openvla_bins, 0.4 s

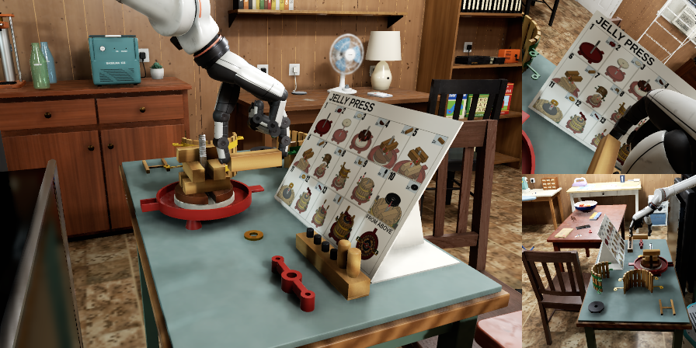R -13 -46 842, 1 95 31, 94 -12 33, 67, tips 21 7 177, 22 127 178, 9 64 89, -14 60 80, -31 59 73. Base. Camera 414, 0 -95 -31

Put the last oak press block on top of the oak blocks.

76 117 179 128 123 126 96 128 128 128 128 128 128 128 128 128 128 128 128 128 128 128 128 128 128
